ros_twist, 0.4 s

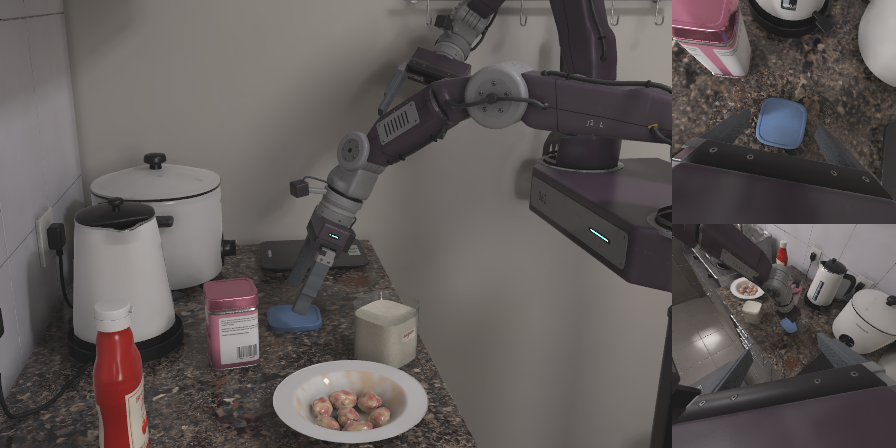R 341 -304 313, 53 52 -67, 83 -48 28, 110. L 572 -131 50, 42 0 -91, 1 -100 0, 110. Camera 654 1024 539, -12 -95 -30, -99 13 0

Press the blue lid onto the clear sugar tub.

right_twist: {linear: {x: -0.001, y: 0.000, z: 0.000}, angular: {x: 0.00, y: 0.00, z: 0.00}}
right_gripper: {position: 0.110}
left_twist: {linear: {x: 0.016, y: 0.001, z: -0.037}, angular: {x: 0.00, y: -0.01, z: -0.01}}
left_gripper: {position: 0.110}
